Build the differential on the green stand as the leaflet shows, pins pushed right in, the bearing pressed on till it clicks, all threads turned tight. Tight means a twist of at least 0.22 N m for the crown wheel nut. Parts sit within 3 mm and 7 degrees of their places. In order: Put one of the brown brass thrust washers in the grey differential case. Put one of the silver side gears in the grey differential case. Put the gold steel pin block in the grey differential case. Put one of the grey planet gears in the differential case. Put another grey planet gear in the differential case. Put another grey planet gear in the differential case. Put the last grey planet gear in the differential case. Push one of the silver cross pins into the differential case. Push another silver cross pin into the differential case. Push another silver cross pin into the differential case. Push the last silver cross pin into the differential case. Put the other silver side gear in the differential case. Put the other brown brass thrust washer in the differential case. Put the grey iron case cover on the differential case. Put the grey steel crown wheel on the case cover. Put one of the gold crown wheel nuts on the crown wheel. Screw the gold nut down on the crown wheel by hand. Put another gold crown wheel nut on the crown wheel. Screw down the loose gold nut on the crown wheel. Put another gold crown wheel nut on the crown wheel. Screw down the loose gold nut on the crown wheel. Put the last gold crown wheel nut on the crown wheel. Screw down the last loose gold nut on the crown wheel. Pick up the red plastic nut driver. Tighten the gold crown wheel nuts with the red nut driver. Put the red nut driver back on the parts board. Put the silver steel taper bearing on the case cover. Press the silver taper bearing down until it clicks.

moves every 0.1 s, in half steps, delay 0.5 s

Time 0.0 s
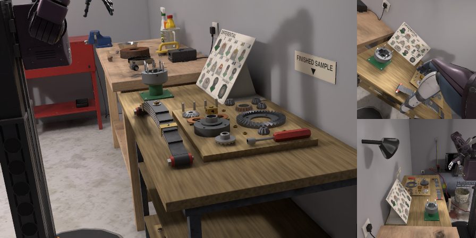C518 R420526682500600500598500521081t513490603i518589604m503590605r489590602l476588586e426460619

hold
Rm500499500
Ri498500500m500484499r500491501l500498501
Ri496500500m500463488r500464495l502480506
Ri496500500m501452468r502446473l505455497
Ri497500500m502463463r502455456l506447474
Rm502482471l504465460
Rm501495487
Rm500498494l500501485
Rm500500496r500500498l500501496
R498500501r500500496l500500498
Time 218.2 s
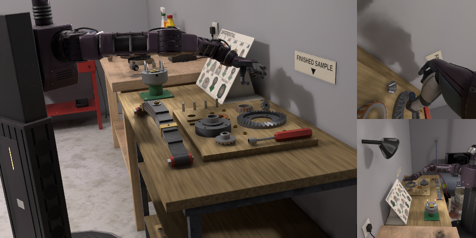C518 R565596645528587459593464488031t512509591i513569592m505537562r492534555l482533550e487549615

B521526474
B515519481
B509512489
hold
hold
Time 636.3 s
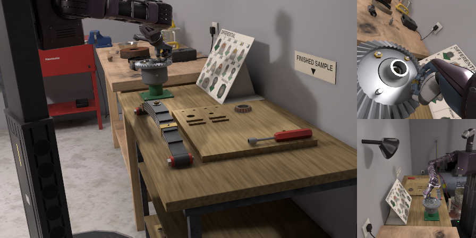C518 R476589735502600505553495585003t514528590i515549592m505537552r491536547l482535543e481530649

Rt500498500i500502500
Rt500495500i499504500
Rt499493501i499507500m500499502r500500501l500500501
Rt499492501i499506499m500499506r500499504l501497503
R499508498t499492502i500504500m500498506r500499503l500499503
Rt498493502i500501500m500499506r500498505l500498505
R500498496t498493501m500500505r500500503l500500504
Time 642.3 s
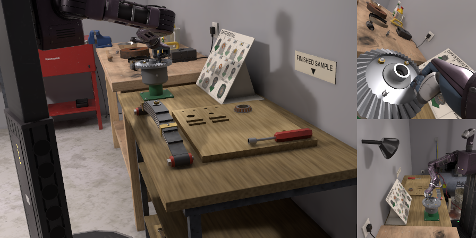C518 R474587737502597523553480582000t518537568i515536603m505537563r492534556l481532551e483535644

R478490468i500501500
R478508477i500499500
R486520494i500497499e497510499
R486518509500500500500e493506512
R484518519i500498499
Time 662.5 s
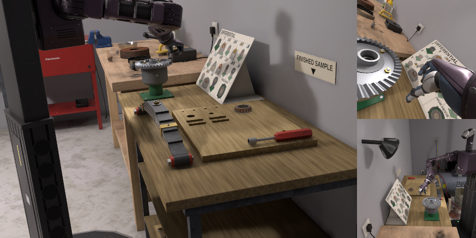C518 R493583719503598520562483577031t513507603i514564592m505537563r492534556l482532551e491529627

R570496415495516503500t501504499
R569496418495516503500
R570496415494518501500t500501500
R568494416494516501500t500503500
R570496415495516503500t500502500i501497499m500500499r500500499l501501499e494480450
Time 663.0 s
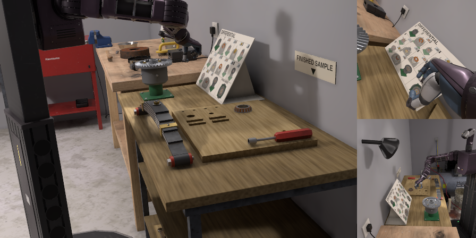C518 R512582697503599515573488567019t513516591i514558592m505537563r492534556l482532551e494525609

R570496415495516503500t500502500i500499500
R570496415495518503500t500501499i500498499
R568496416494518501500t500501500i499501500
R569496418494516501500i500501500m500500501
R570496415495516503500
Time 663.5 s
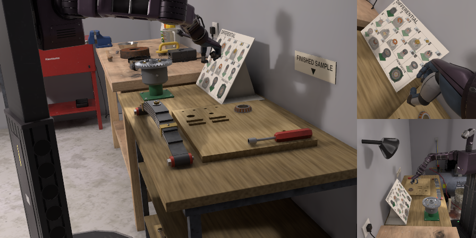C518 R531581675503599510582492556015t514519591i514558592m505537563r492534556l482532550e493521594

R569494418495516503500e496488487
R567494419494518501500
R564494425494516501500
R552498437496512502500
R538498455496508502500
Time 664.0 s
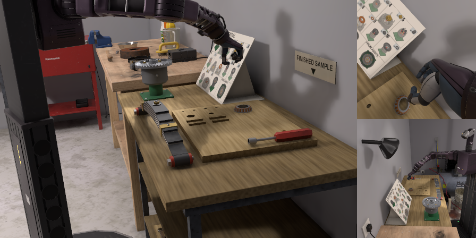C518 R548581655502600505589496545014t514521590i514558592m505537562r492534555l483533550e491519587

R522498472497506499500
hold
hold
hold
hold
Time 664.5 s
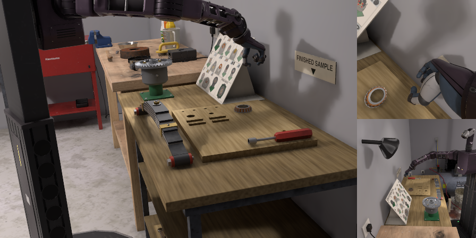C518 R565580635499600501594500533014t514521591i514558592m505537563r492534555l483533550e491518587

hold
B498495500
B494486500
R498498496 B489475500
B484465501
B481455501
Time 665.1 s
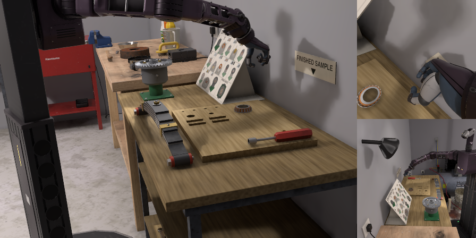C518 R566580633500600500595500532014t514521591i514558592m505537563r492534555l483533550e491518587

B478449501
B477446500
B476445500
B477446500
B478449501
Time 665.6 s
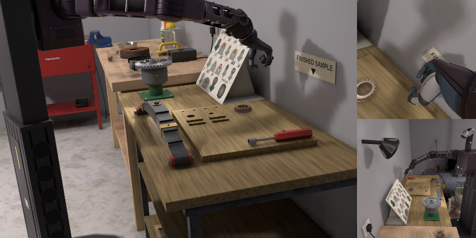C518 R568580621500600500595500532014t514521591i514558592m505537563r492534555l483533550e494518572

B480454501
B483463501
B488473500
B493483500
hold
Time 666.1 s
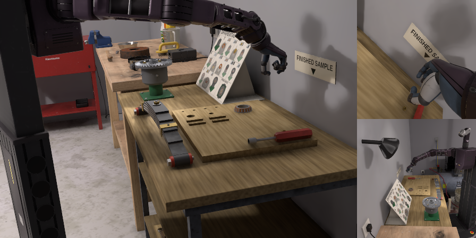C518 R573580591500600500595500532014t514521591i514558592m505537563r492534555l483533550e499518542

hold
hold
hold
hold
hold
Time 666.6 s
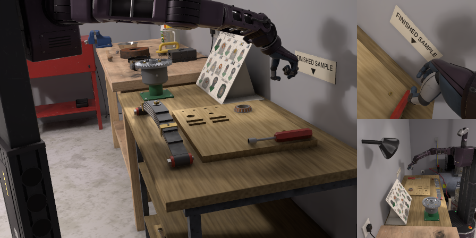C518 R576580575500600501595499532014t514521591i514558592m505537563r492534555l483533550e502518529

R496504502
R497516504e500518500
R496532502e499536498
R497548499e500550500
R497550499e501548502
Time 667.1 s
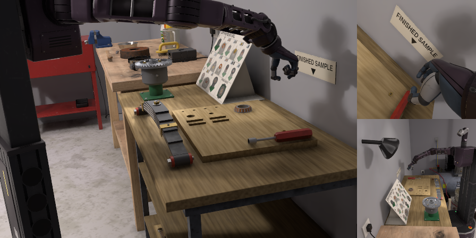C518 R576580576500600500595500532014t514521591i514558592m505537563r492534555l483533550e502518529

R496546502e501546502
R496542502e500544500
R496540502e500542500
R498538501e500542500
R498538501e500544500
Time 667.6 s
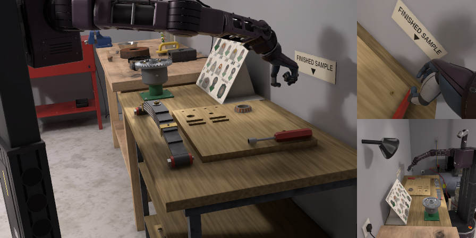C518 R576586576500600500595500532014t514521591i514558592m505537563r492534555l483533550e502525529

R498530501e499538498
R496516500e500524496
hold
hold
hold
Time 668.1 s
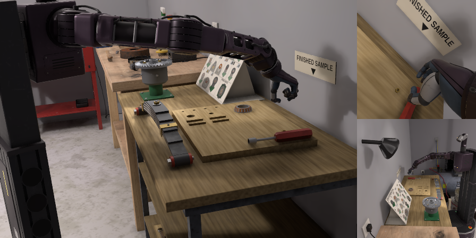C518 R576599576500600500595500532014t514521591i514558592m505537563r492534555l483533550e502538530

R498500501
hold
R496508502
R495518504
R496532506
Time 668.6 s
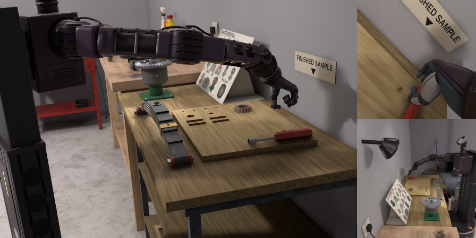C518 R576602576500600500595500532014t514521591i514558592m505537563r492534555l483533550e502541529

R496540506
R496536506
R497528504
R497514504
hold
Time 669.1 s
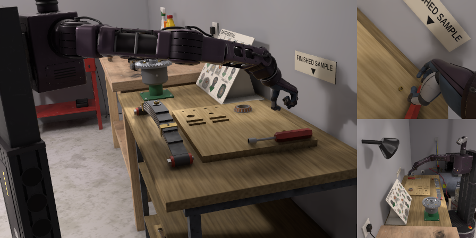C518 R576605576500600500595500532014t514521591i514558592m505537563r492534555l483533550e502543530

hold
hold
hold
hold
hold
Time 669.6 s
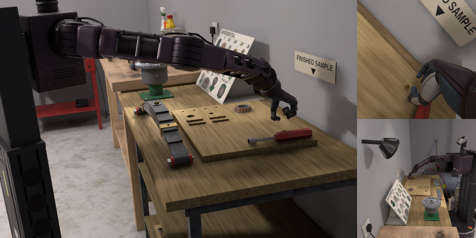C518 R576613577500600500595500532014t514521591i514558592m505537563r492534555l483533550e502546533

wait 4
R499512498500494500500
R500526496498488501500
R500532496498486501500
R498530496500490500500
R497526499
R496522500499498498500
R496520500
R496516502t501505500i501495500
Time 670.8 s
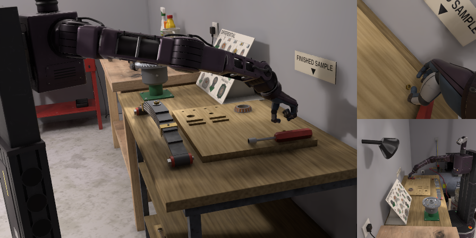C518 R576616577500600500593500537014t514521591i514558592m505537563r492534555l483533550e502549534

R498508501
hold
R496500500i500495500
Rt500501500i500495500
Rt500501500
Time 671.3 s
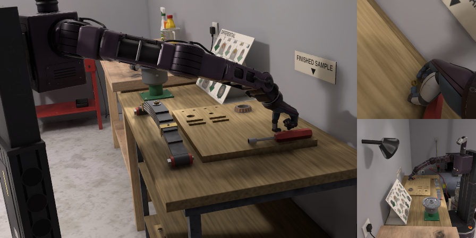C518 R576623576500600499592500540014t514521591i514558592m505537563r492534555l483533550e501553536

Rt500502500i500496501
Rt500499500i500499500
Rt500502498i500497498m500500498r500500499l500500499
Rt501504497i501496497m500500497r500500497l500500498
Ri501497498
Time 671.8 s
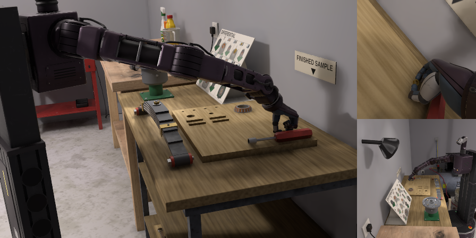C518 R576623576500600500592500540005t515526591i515550591m505537563r492534555l483533550e501553536

R498492501t501505499i501496499m500500497l500500498
R498484501r500500498l500500498
R498480501m500500497r500500498
R496478502t500505498i501495498r500500498l500500498
R496474502m500500497r500500498
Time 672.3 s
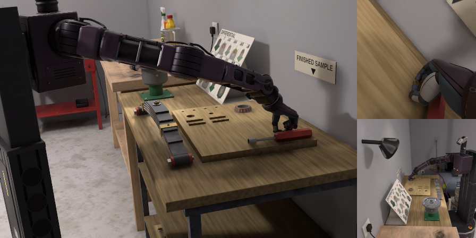C518 R576623576500600499592500540004t515526590i515549591m505537561r492534554l482533549e501553536

R496468500
R490460507500494500500i500494497m500500498r500500498l500501498e502474486
R479456517500488500500m500500498r500501498
R464454531500476500500
R446452546501464502500
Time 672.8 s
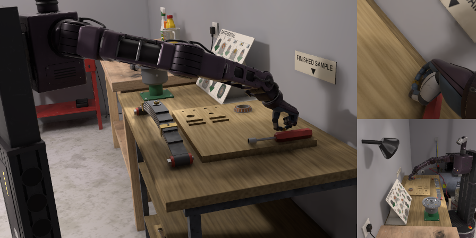C518 R576620577500600499592500540003t515527590i516549592m505537557r492534551l482533546e502551535

R436446555501456502500m500501499r499501499l500501499
R427444561500452500500
R427442564500450500500
R427442564501448502500e499476494
R427442566501448502500
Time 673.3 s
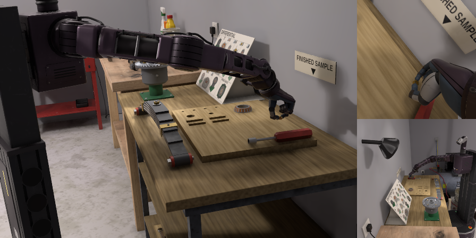C518 R571610581500600499586500551003t515527590i515548591m505537554r492535548l482534544e501544529

R428444563501450502500
R435450558501456502500
R444458549500462500500
R458470533500472500500
R473478522501482502500
